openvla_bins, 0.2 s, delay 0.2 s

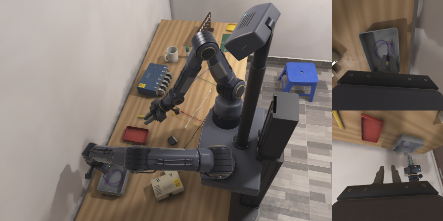R -104 52 1373, -68 54 49, 20 78 -59, 20. L -319 321 1370, 9 59 81, -91 -28 30, 7. Base. Camera 1372, -12 -58 -80

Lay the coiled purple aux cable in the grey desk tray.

128 128 128 128 128 128 47 129 126 142 132 155 172 0 128 128 128
